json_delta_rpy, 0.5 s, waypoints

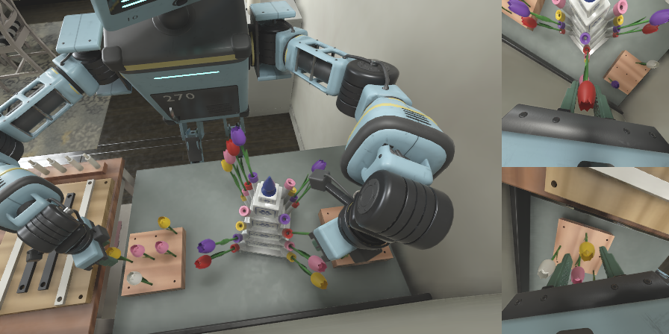R 524 -266 199, 0 0 -100, -86 -50 0, 52. L 612 257 393, -12 -12 -99, -34 94 -7, 27. Base. Camera 719 117 853, -53 3 -85, 12 99 -3

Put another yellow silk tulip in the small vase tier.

{"right": {"position": {"x": -1.4, "y": -2.0, "z": -37.7}}, "left": {"position": {"x": -4.6, "y": -8.6, "z": -31.3}, "rotation": {"roll": -0.7, "pitch": 2.1, "yaw": -0.3}, "grip": 0.23}}
